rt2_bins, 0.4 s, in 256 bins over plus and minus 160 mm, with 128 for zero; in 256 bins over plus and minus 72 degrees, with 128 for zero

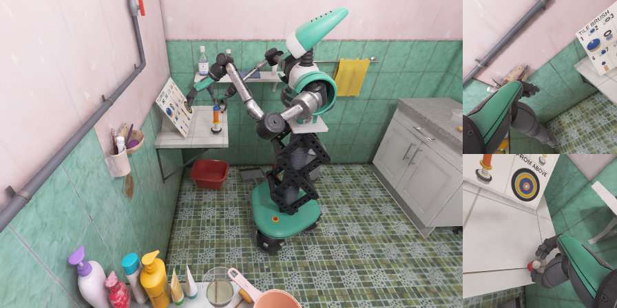R 459 -452 853, 1 0 -100, 86 -50 1, 32, tips 16 25 124, 23 72 125, 6 72 124, -10 41 66, -21 39 59. L 538 203 1195, 0 0 -100, -100 0 0, 96, tips 15 12 123, 21 -106 124, 4 -106 125, -13 -107 122, -28 -104 102. Base. Camera 435 1240 1660, -2 -81 -59, -100 2 1

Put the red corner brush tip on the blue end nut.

0 128 128 128 128 128 128 160 126 115 132 129 132 129 128 133 130 128 127 130 128 127 130 128 128 128 128 128 128 0 128 128 128 128 128 128 128 128 128 128 128 128 128 128 128 128 128 128
